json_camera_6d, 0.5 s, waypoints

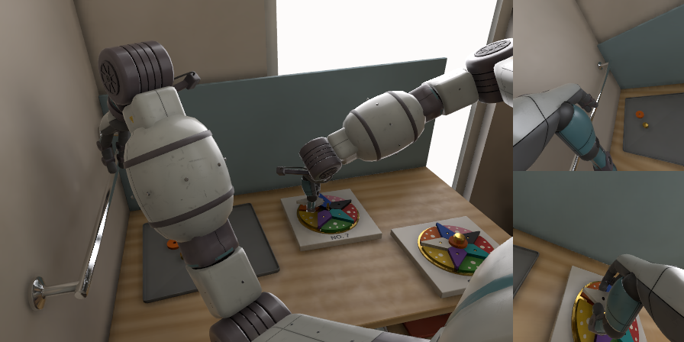R 165 96 1138, 6 85 53, 14 -53 84, 15, tips 24 32 133, 26 81 135, 9 54 87. L -235 4 743, 5 86 50, 74 30 -60, 119, tips 21 14 152, 30 -130 154, 6 -130 154. Base. Camera 723, -5 -86 -50
{"right": {"position": [0.165, 0.096, 1.138], "rotation": [-0.988, -0.020, 0.150, 0.137, -0.532, 0.835], "gripper": 0.015, "thumb": [0.024, 0.032, 0.133], "index": [0.026, 0.081, 0.135], "middle": [0.009, 0.054, 0.087]}, "left": {"position": [-0.235, 0.004, 0.743], "rotation": [0.667, -0.404, 0.626, 0.743, 0.301, -0.597], "gripper": 0.119, "thumb": [0.021, 0.014, 0.152], "index": [0.030, -0.130, 0.154], "middle": [0.006, -0.130, 0.154]}, "base": [0.000, 0.000, 0.000]}

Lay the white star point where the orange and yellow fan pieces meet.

{"right": {"position": [0.167, 0.104, 1.141], "rotation": [-0.982, -0.158, 0.104, 0.174, -0.532, 0.829], "gripper": 0.013, "thumb": [0.024, 0.033, 0.133], "index": [0.026, 0.079, 0.135], "middle": [0.009, 0.054, 0.087]}, "left": {"position": [-0.236, 0.004, 0.743], "rotation": [0.667, -0.404, 0.626, 0.743, 0.301, -0.597], "gripper": 0.119, "thumb": [0.021, 0.013, 0.152], "index": [0.030, -0.130, 0.154], "middle": [0.006, -0.130, 0.154]}, "base": [0.000, 0.000, 0.000]}
